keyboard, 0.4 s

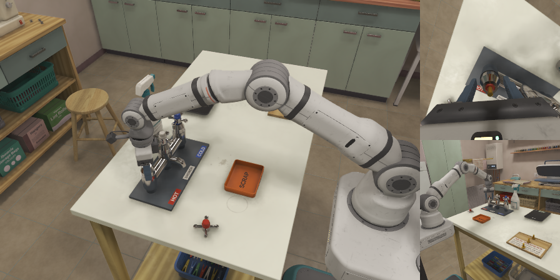R -213 787 754, -1 100 1, -22 -1 98, 60. Base. Camera 900, -1 66 75, 100 1 0

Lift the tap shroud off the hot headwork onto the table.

> d1 f1 x21
